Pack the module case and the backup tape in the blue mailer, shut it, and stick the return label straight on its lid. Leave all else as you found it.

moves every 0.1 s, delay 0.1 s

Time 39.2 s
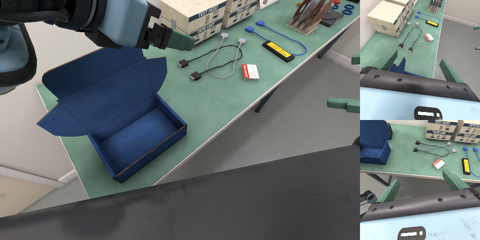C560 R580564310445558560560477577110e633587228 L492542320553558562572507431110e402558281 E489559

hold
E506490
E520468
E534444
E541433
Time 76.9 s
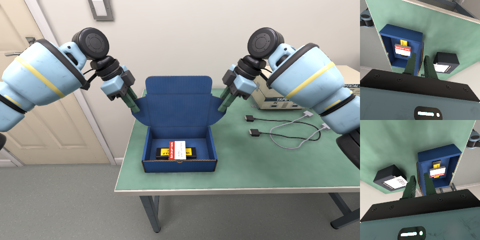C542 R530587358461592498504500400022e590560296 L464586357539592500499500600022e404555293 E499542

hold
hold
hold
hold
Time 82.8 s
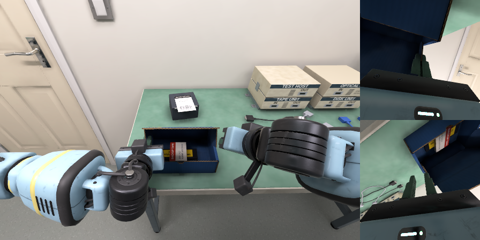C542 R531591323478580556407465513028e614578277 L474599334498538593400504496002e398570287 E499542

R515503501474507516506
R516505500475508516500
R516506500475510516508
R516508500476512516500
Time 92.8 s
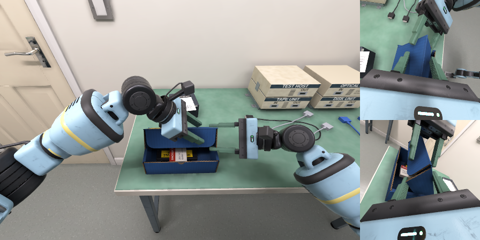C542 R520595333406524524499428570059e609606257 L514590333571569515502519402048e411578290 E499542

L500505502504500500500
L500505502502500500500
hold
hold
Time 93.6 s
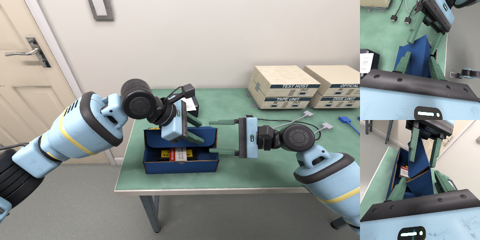C542 R520595333406524524500428570072e609605257 L514590333571569518501523403048e411579290 E499542

R503500500
R507499499
R514497497
R521495495
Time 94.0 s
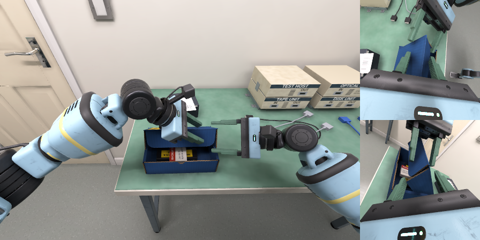C542 R523594332406524524499428570072e611605255 L514590333571569518501523403048e411579290 E499542

R525496498501503497497 L500504502501500500500
R523499504503508493500 L500505502502500500500
R519504512504512489500 L500507500505500500500
R515507518505515486500 L500509499508500500500
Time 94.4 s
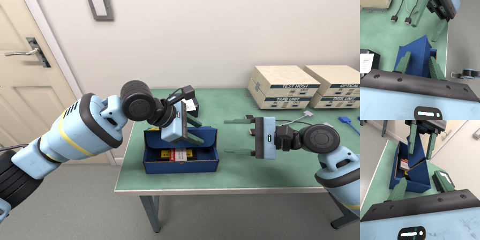C542 R534595335414534537499425567072e618600252 L514592332571568521502529404048e410579289 E499542

R513509521506516484500 L500511498509500500500
R512509522506517483495 L500512497510500500500
R513508523505517483494 L499512497511500500500
R514505526505517483500 L499512497511500501500
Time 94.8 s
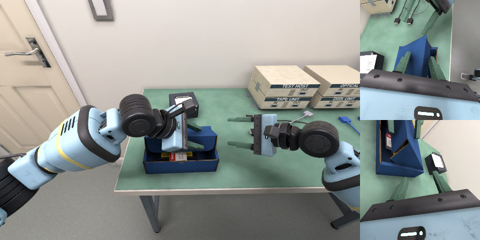C542 R538598343433547557496421561063e620597254 L514595330571564531502542409048e407583286 E499542

R514500531504518483500 L499512498511500501500
R516495535503518483500 L499512498511500500500e494508492
R519490538503517483500 L499512498508500500500
R520485540502517484500 L499510498505500501500
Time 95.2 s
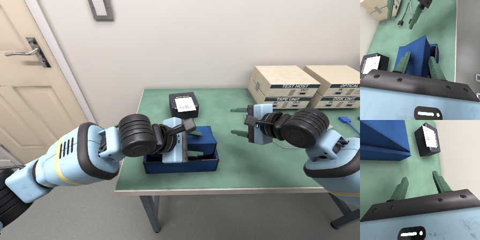C542 R545596358463557573491419559063e612596265 L515599329571559540502555416048e405587283 E499542

R517485535501514486500 L499508498498500501507
R512488525501510490500 L499504498490500500500
R507494514501506495500 L499500497484500500511
R503498505500502498500 L500498497481499500500
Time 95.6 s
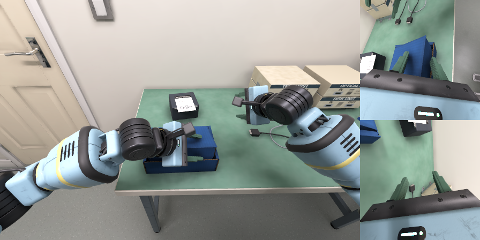C542 R551592369484560578489420559063e606592274 L514601327571563533502545411062e405587283 E499542

R501500501 L501497497481500500503
L501498497481500500500
L500497498481500500500e508491508
L500497498480500500500
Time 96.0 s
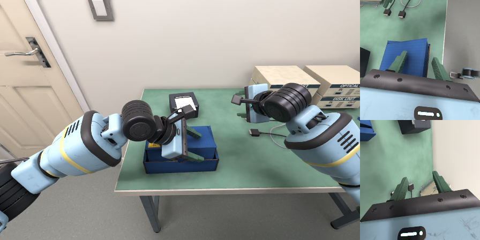C542 R551591369484560578488420559063e605592274 L514599326571569514502518402065e409584286 E499542

L500496499480500500500
L500496500481500500500
L500496500481500500500
L500496500481500500500
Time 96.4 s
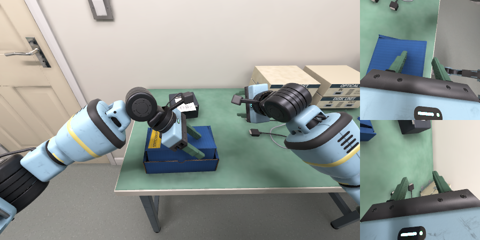C542 R551591369484560578488420559063e605592274 L514597326571570493502489401065e413581289 E499542

L501496501481500500497
L501497501482500500500
L500498501485500499500
L500499501489500500500
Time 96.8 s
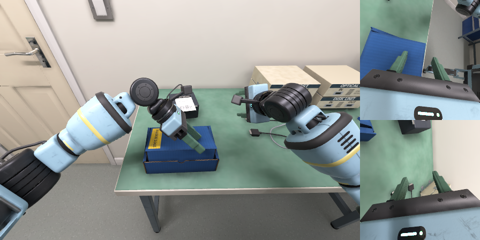C542 R551591369484560578488420559063e605592274 L514595327571565475501463407062e419580291 E499542

L500500500494500500500
hold
hold
L500501500500500501497
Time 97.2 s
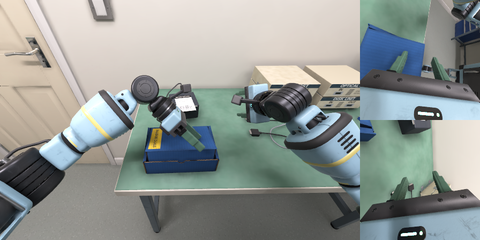C542 R551591369484560578488420559063e605592274 L514595327571564472501459409062e420580291 E499542

L501502499500499501500
L501504498502499500500
L501507497505499500500
L501510495509499500500
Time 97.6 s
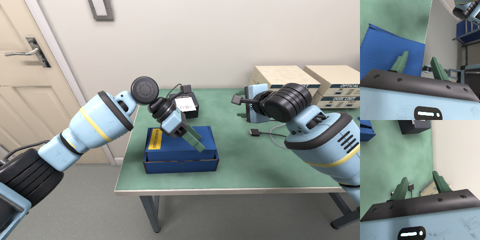C542 R551591369484560578488420559063e605592274 L514596326572565475503462407059e419581291 E499542

L501511495511498500500
L501513495511499501500
L500513496510500501500e490504496
L500513497510500501500e490504495
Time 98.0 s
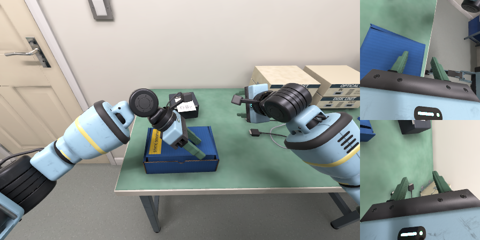C542 R551591369484560578488420559063e605592274 L515601324571569488504478403059e414583288 E499542

L500512498509500501500e492505495
L500511498508500500500e494505495
L500510498506500500500
L500507499
